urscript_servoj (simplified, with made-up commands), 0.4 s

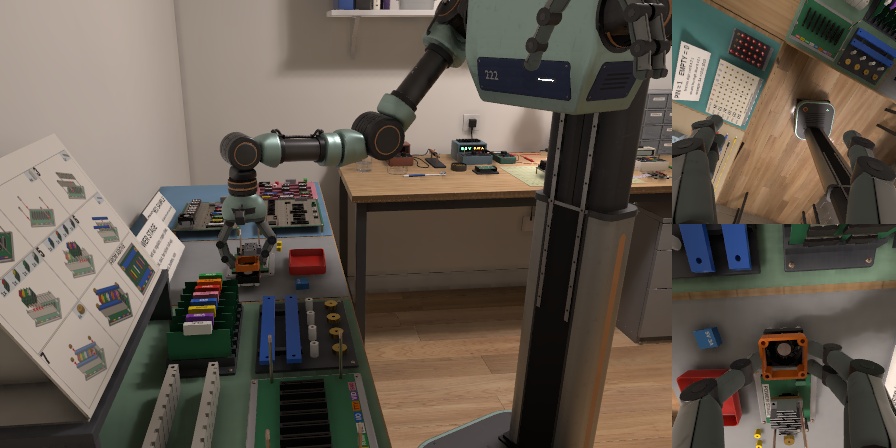R joints 34 4 61 4 -95 21, 593 -273 65, 0 0 -100, 92 -39 0, 46, tips 0 -32 145, 12 31 147, -12 31 147. L joints -2 146 113 -36 69 -77, 411 362 495, 0 0 -100, 0 -100 0, 126, tips 0 75 145, 12 -74 147, -12 -74 147. Torso joints 806. Base. Camera 948 782 526, -45 -83 -33, -88 48 0
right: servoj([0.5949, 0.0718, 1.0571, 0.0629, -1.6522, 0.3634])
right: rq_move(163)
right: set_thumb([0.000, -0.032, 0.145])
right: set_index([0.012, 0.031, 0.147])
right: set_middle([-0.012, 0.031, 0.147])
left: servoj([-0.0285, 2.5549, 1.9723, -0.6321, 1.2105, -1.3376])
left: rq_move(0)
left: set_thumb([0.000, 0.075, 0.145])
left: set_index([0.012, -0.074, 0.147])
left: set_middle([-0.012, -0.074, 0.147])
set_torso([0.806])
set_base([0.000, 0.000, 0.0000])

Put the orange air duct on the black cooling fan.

right: servoj([0.5925, 0.0713, 1.0150, 0.0635, -1.6047, 0.3609])
right: rq_move(193)
right: set_thumb([0.000, -0.023, 0.144])
right: set_index([0.012, 0.023, 0.146])
right: set_middle([-0.012, 0.025, 0.145])
set_base([0.000, 0.000, 0.0001])
